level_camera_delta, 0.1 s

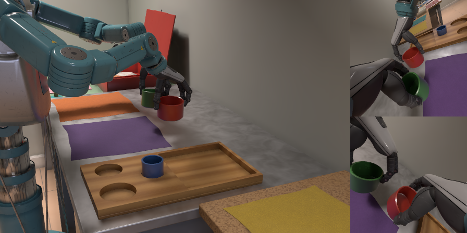R -16 376 1177, -5 99 9, 88 0 48, 77, tips 15 0 125, 22 92 126, 4 92 125. L -79 375 1281, -7 99 -11, -83 0 56, 63, tips 14 -5 124, 21 -82 125, 5 -83 125. Base. Camera 498, 0 34 94, 100 0 0

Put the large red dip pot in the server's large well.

R500499500500500500485t501528500i499481500m500488499 L500499500500500500485t502470497i499519497m500511498 B496495497
